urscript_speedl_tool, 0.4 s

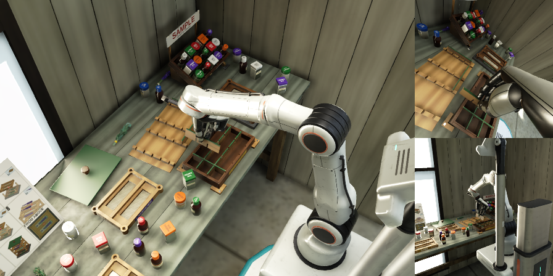R -26 1149 923, -11 98 -14, 49 18 85, 0, tips 21 57 176, 33 76 177, 8 76 178, -15 60 79, -31 59 72. Base. Camera 1288, -1 78 62, 100 1 0

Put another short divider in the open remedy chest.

speedl(in_tool([-0.106, 0.079, 0.079, 0.14, 0.02, 0.01]), a=5)
rq_move(254)
set_thumb([0.000, 0.000, 0.000])
set_index([0.000, 0.000, 0.000])
set_middle([0.000, 0.000, 0.000])
set_ring([0.000, 0.000, 0.000])
set_little([0.000, 0.000, 0.000])
set_base([0.000, 0.000, 0.000])
